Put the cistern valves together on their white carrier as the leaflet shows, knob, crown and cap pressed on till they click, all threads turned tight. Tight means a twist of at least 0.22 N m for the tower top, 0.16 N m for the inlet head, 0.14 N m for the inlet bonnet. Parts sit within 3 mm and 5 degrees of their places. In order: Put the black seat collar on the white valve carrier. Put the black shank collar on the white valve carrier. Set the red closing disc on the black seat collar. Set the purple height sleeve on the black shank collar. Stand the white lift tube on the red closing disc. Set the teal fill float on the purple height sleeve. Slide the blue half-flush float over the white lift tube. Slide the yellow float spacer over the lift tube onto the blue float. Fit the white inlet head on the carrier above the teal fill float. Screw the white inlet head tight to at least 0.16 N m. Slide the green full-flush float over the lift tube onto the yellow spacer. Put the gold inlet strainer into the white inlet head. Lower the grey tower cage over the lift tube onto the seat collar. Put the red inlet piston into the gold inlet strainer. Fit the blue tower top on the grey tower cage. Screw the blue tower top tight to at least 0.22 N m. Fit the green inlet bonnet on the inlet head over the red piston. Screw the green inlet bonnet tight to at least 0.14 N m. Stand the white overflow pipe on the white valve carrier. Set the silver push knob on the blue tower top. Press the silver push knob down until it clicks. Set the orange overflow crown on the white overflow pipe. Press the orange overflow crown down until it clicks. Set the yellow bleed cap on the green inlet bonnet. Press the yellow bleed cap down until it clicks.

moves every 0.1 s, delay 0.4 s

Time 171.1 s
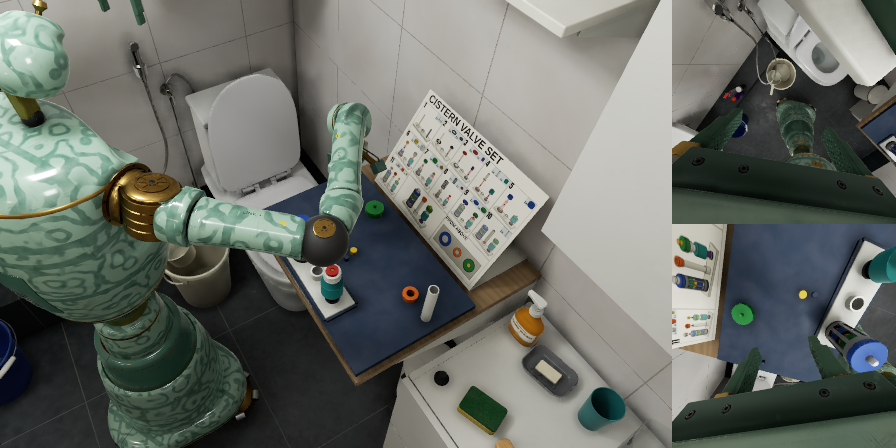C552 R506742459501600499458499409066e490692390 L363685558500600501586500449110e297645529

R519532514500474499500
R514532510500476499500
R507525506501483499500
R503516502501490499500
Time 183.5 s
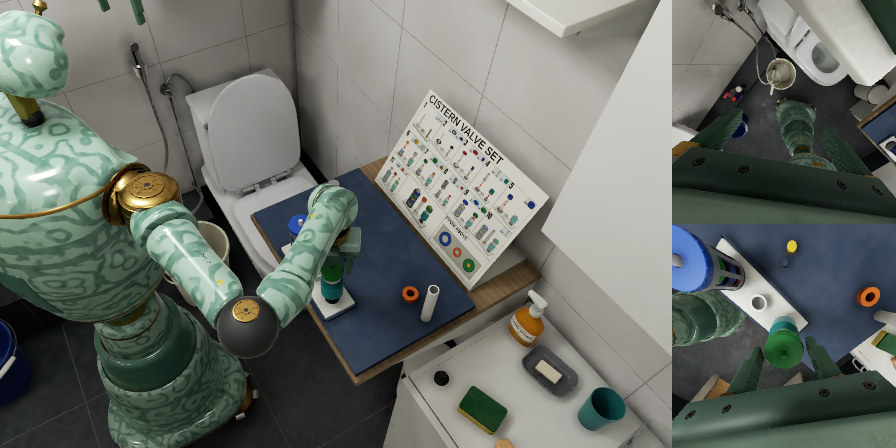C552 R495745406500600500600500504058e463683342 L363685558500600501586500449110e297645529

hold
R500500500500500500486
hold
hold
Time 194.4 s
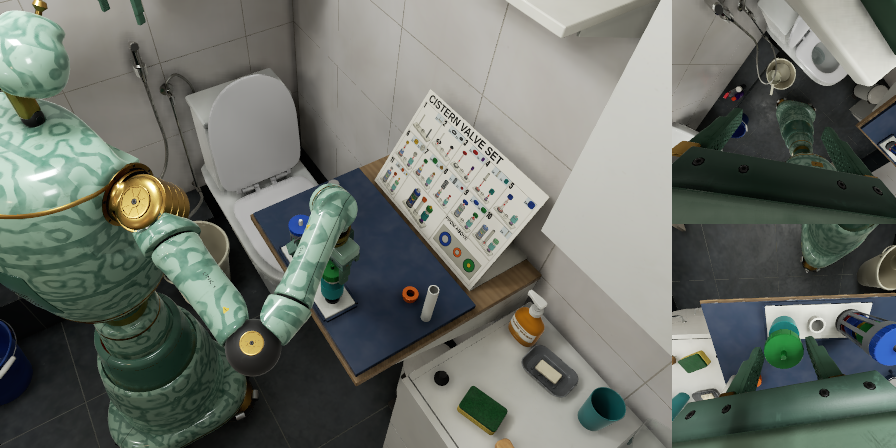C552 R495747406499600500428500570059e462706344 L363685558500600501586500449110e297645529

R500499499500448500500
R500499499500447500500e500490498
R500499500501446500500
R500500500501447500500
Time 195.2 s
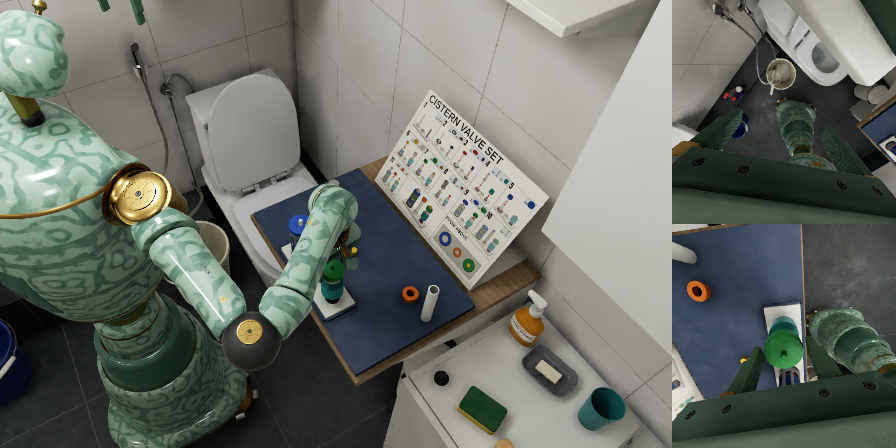C552 R495746406500600500427500432059e462695342 L363685558500600501586500449110e297645529

R500500500500447500500
R500500500500447500500e500493499
R500499500501447500500
R500499499501448500500
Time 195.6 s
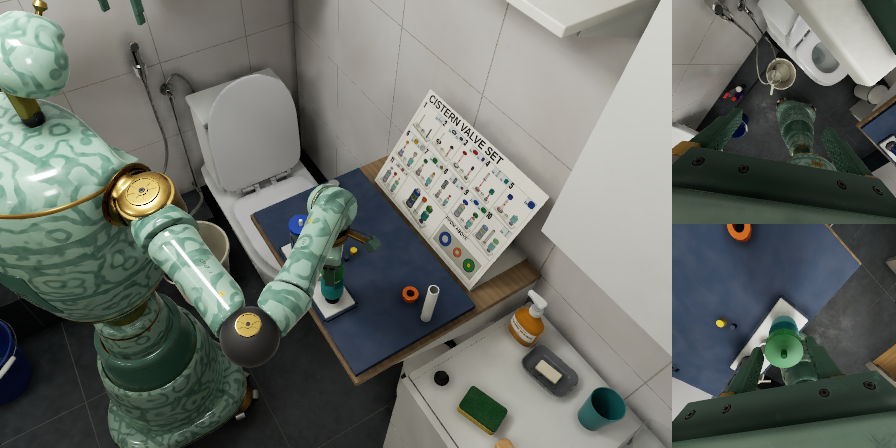C552 R495746406500600500494500400059e463691342 L363685558500600501586500449110e297645529

R500500499500448499500e500491500
R500500500500448499500
R500500500500448500500
R499500500500447500500e501493502
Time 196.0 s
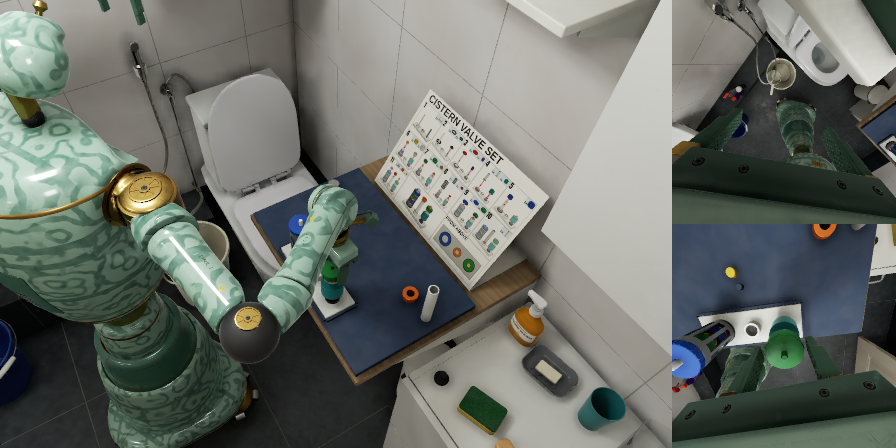C552 R495746406500600500566500425059e463687342 L363685558500600501586500449110e297645529

R499499500500446500500
R500499500500450500500
R500500499500469500500e500497500
R500500499500488500500
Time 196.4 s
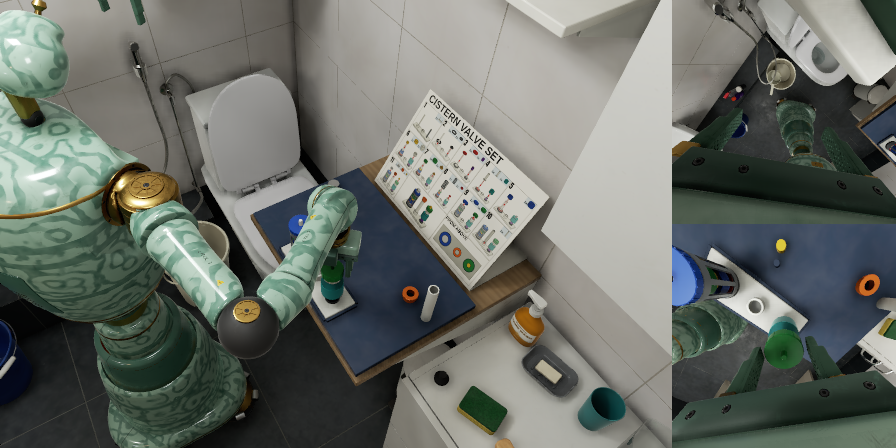C552 R495746406500600500600500491059e463682342 L363685558500600501586500449110e297645529

hold
R500500500500500500486
hold
hold
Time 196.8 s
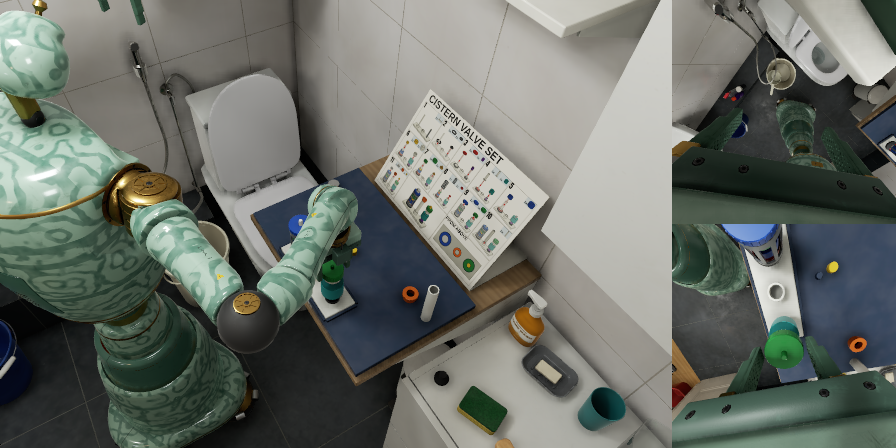C552 R495746406500600500584500554059e463680342 L363685558500600501586500449110e297645529

R500499500500500500493
R500500500500504500493
R500500500500522500500
R499500500500541500504
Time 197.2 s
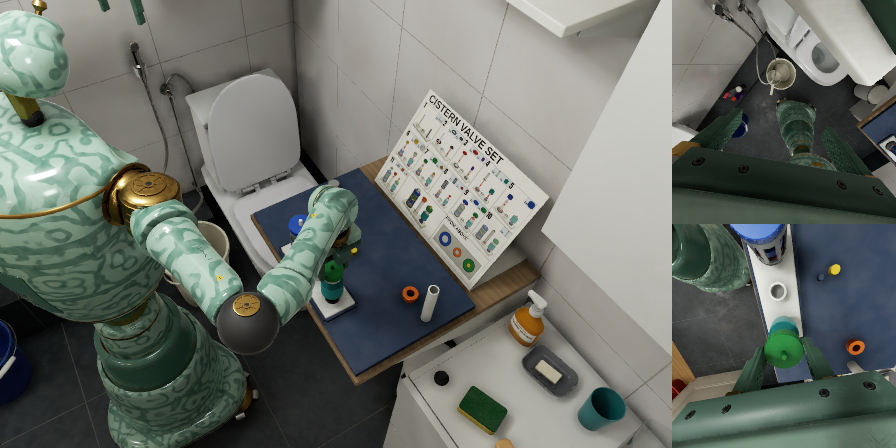C552 R495746406500600500583500555049e463680342 L363685558500600501586500449110e297645529

R499501500500550500500e498509497
R500501500500552500500
R500502500500554500500
R500502500500553500500e499510498
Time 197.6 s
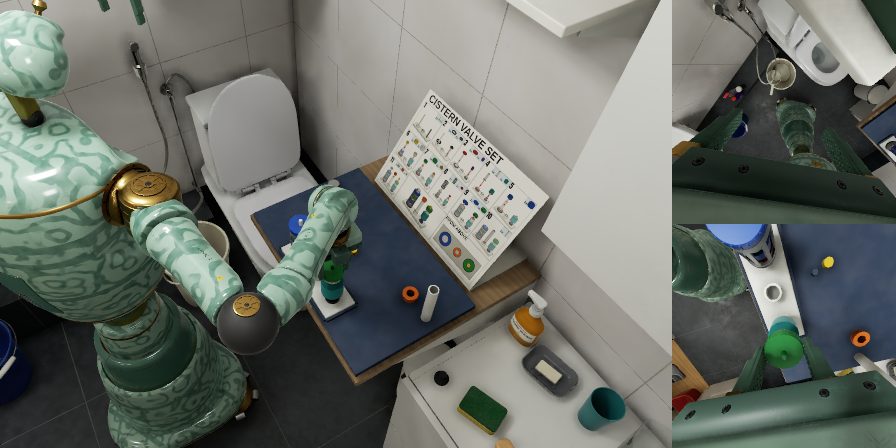C552 R495746406500600500590500544049e463681342 L363685558500600501586500449110e297645529

R500501500500554500500
R500501500500553501500e499510498
R499501500500553500500
R499501500500553500500e499511499
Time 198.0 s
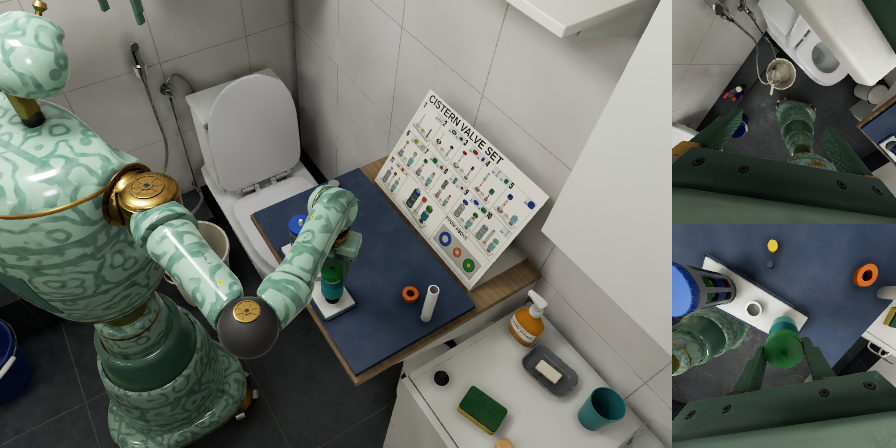C552 R495746406501600500593499462049e463683342 L363685558500600501586500449110e297645529

R499501500500553501500
R499501500500554501500e500511500
R499501500500552500500
R499501500500553500500e498513501
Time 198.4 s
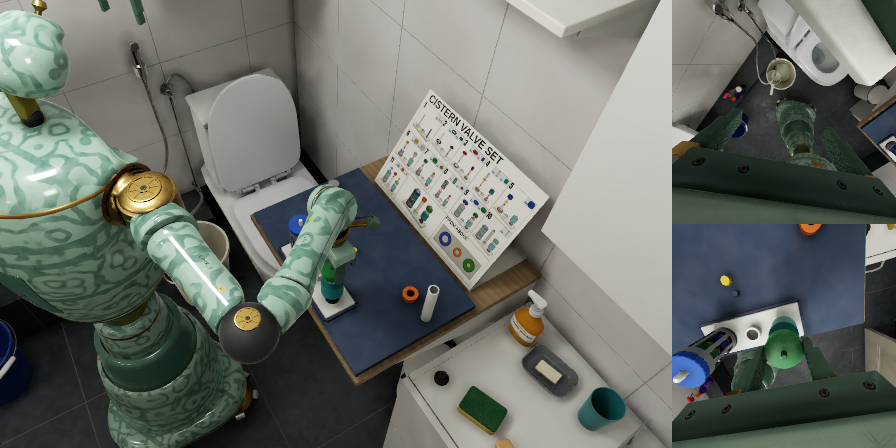C552 R495746406501600500540499409049e463687342 L363685558500600501586500449110e297645529

R500501500500553500500
R500501500501553500500
R499501500501553500500e499512502
R500501500500554501500
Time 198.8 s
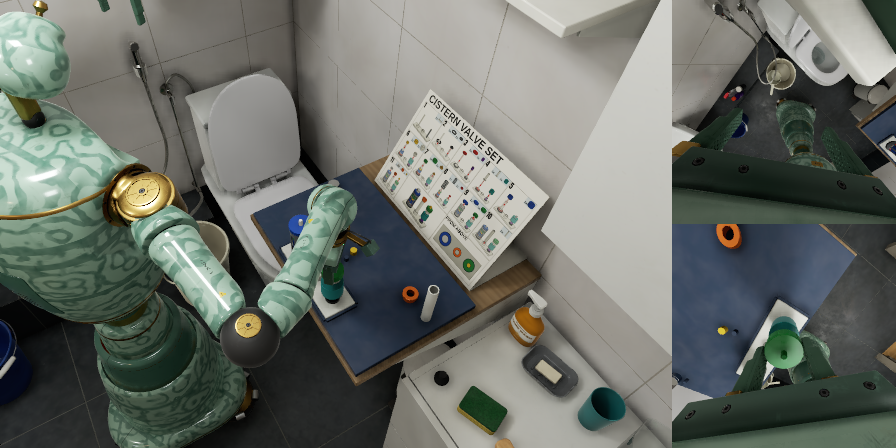C552 R495746406501600500465500406049e463692342 L363685558500600501586500449110e297646529

R500501500500553501500e499516502
R499501500500553500500
R499501500500554500500
R500501500501551500500e498513502
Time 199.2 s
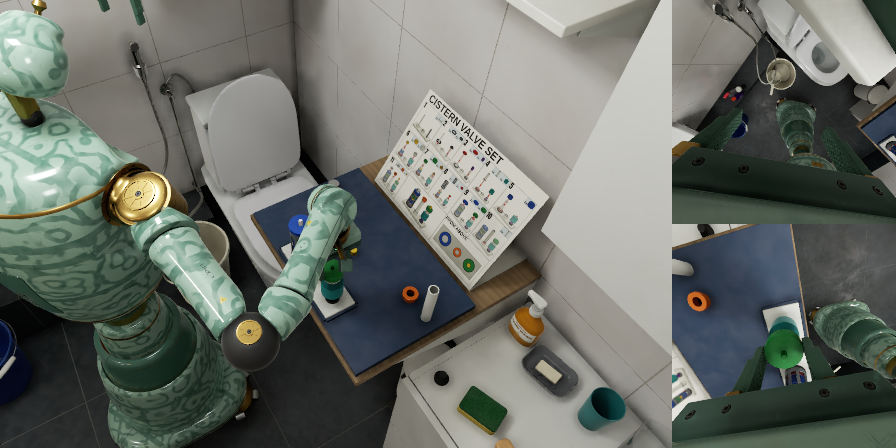C552 R495747406500600500409500458049e462696342 L363685558500600501586500449110e297645529

R500501500500536500500
R499501500500522500500
R499501499500513500492
R499501499500508500500
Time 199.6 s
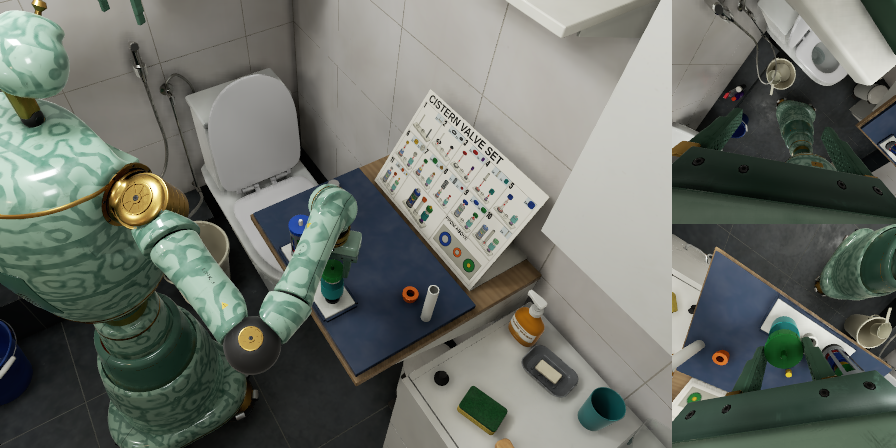C552 R495747406500600500405500532049e462701343 L363685558500600501586500449110e297645529

R499501500500504500500
R500501500500502501504
hold
hold
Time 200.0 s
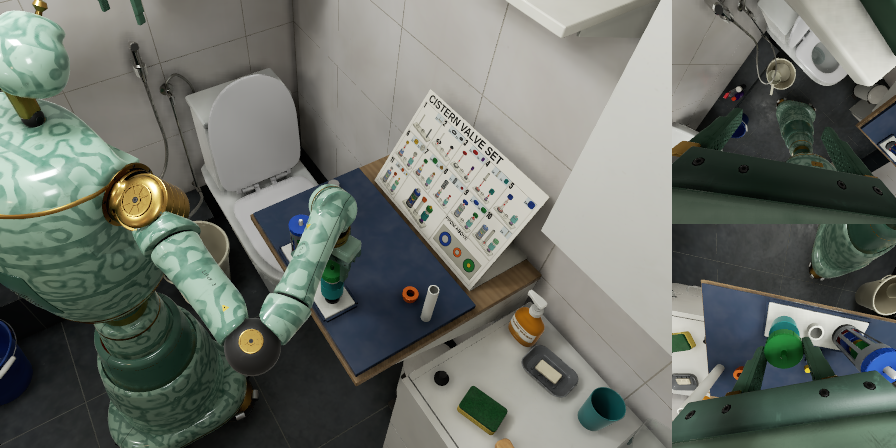C552 R494747406500600500419500558049e462704344 L363685558500600501586500449110e297645529

hold
hold
R500501500500506500500
R500501500500511500500
R500501500501512500500
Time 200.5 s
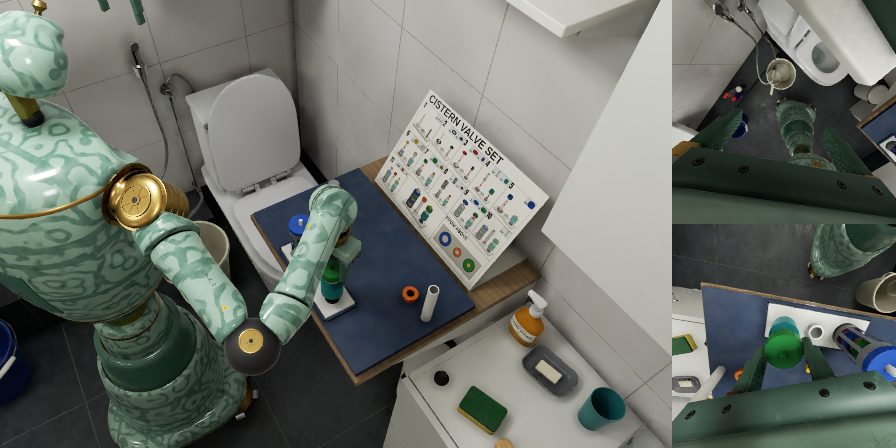C552 R494747406499600500420500559048e462704344 L363685558500600501586500449110e297645529

R499500499501509500500e498507501
hold
hold
hold
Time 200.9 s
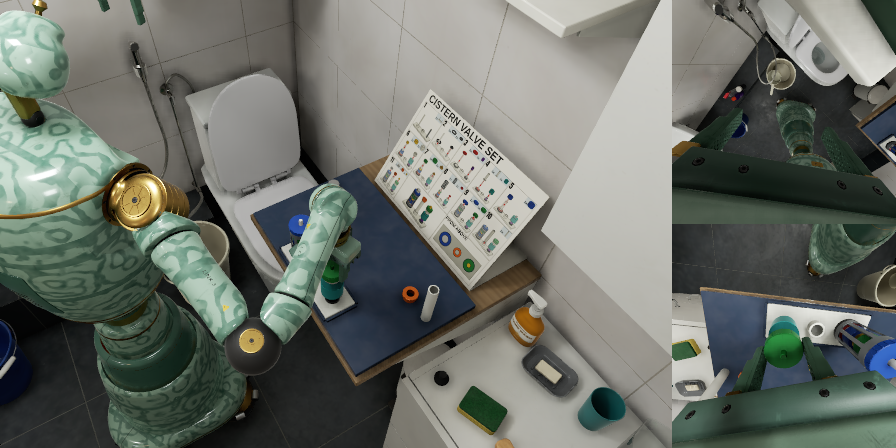C552 R495747406500600500424500566049e462704344 L363685558500600501586500449110e297645529

R499500499500502501510
hold
hold
R500500500
R500496500
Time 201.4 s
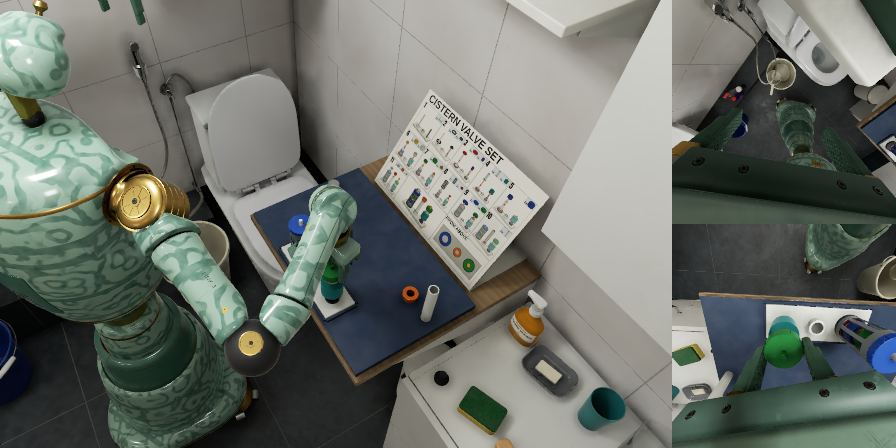C552 R495747406500600500427500569049e462706344 L363685558500600501586500449110e297645529

R500488500
R503482499
R508482498500498500500
R519485496500495500497
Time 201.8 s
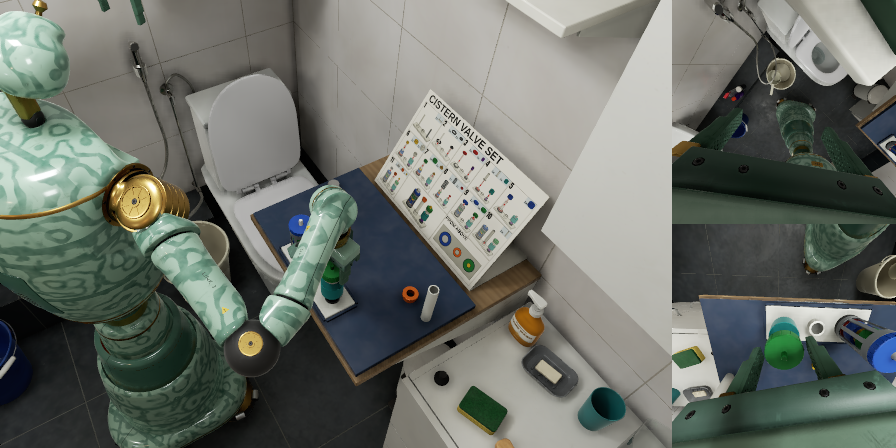C552 R494747406499600500429499570059e461706344 L363685558500600501586500449110e297645529

R532488494500492500500
R542492492500491499492
R547494490500490499500e514488511
R549496490499489499493e516491515
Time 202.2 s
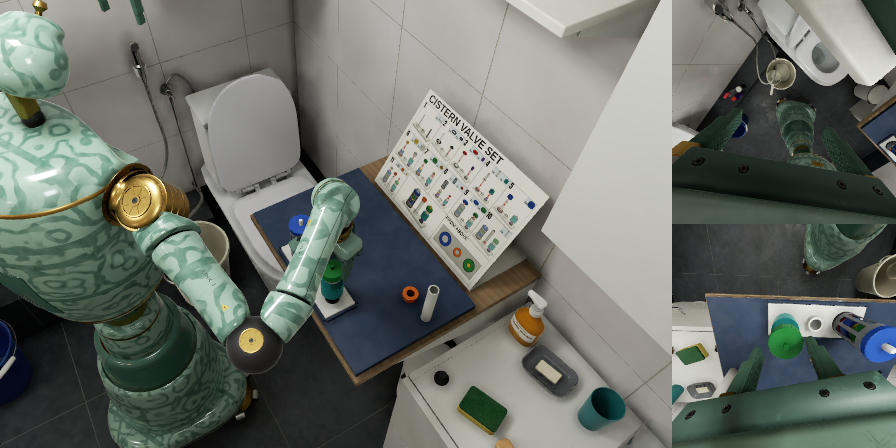C552 R496741406499600500428499570059e463703344 L363685558500600501586500449110e297645529

R550499490499489499500e517490517
R550501490500490499500
R550503489500490499500
R547505490500490499500
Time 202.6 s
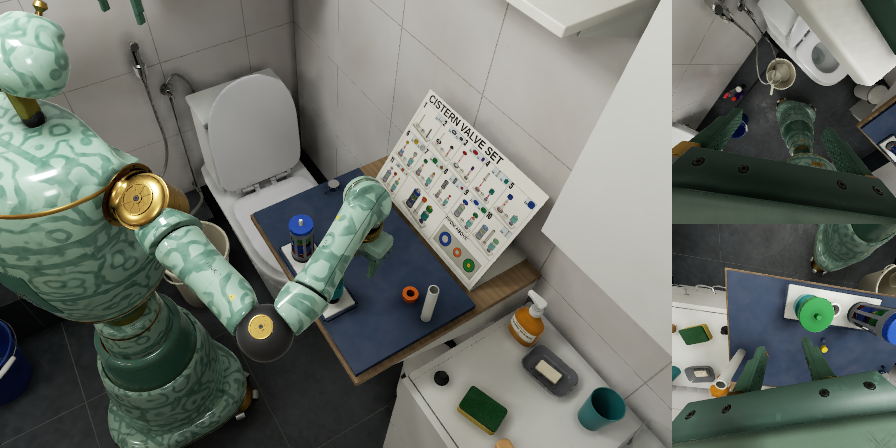C552 R512737402499600500420499560048e468698348 L363685558500600501586500449110e297645529

R545508491500490499500
R537510492499492499497
R524511495499494498500
R512509497
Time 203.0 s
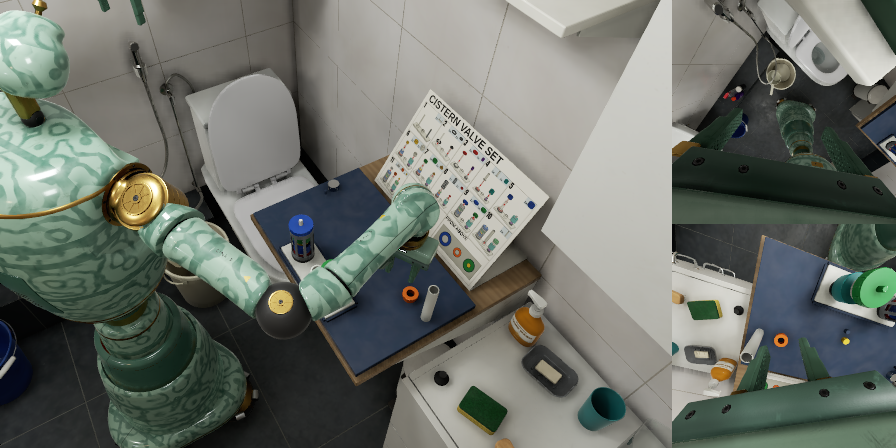C552 R533738397498600500412499547041e476692356 L363685558500600501586500449110e297645529

R504505498500499499500
hold
hold
hold
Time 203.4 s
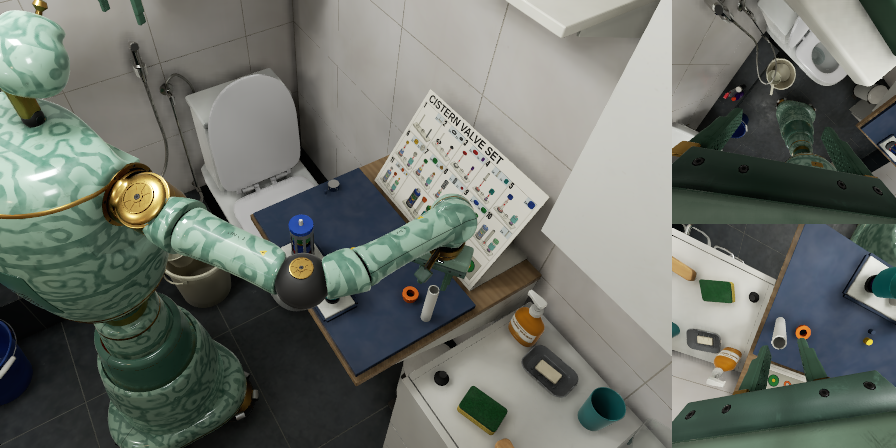C552 R548742394499600499407499536038e482687365 L363685558500600501586500449110e297645529

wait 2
R500507500500499500500
R500515500
R499521500
R499522500
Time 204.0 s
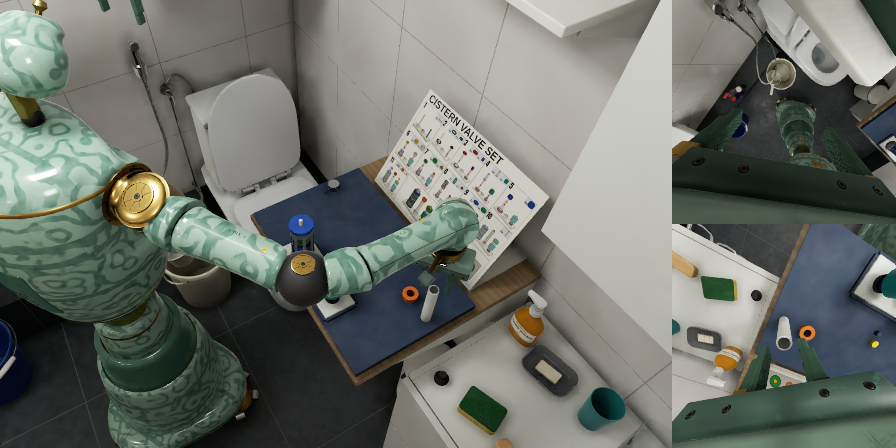C552 R549743393499600499407500536038e483687366 L363685558500600501586500449110e297645529

R499517500
R500510499
R500504499
hold
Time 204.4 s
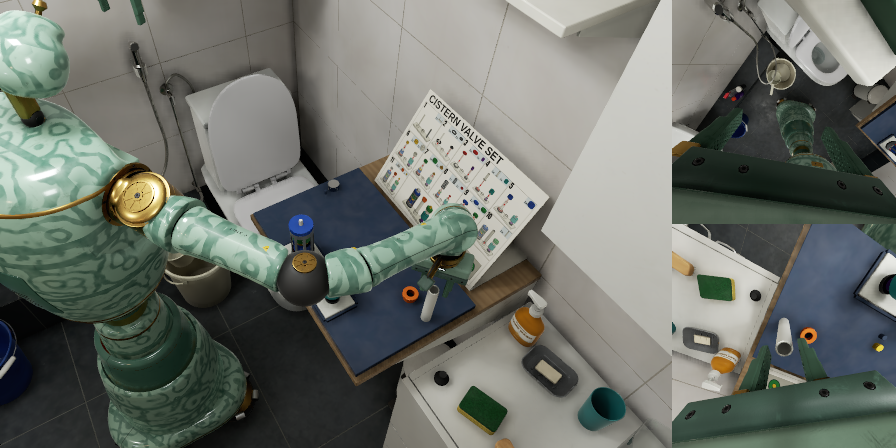C552 R549749393499600499406500535038e483688366 L363685558500600501586500449110e297645529

hold
R500500500500500500482
hold
hold
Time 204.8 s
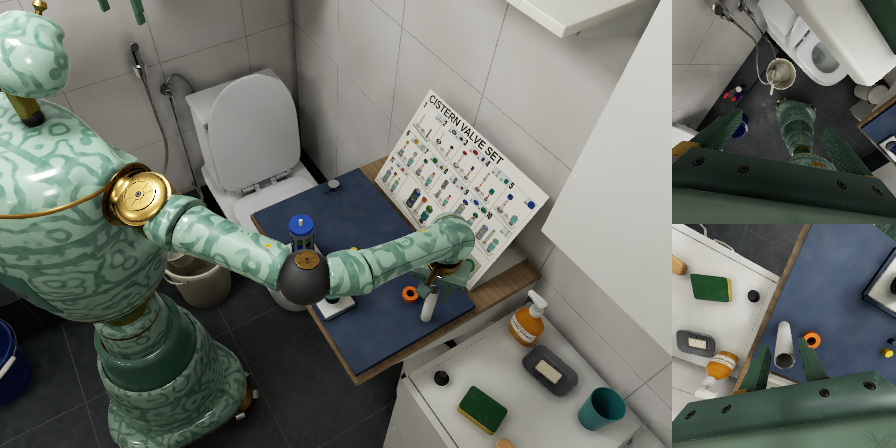C552 R549754393499600499406500535038e483688367 L363685558500600501586500449110e297645529

R499499500500500500495
hold
hold
R500498500
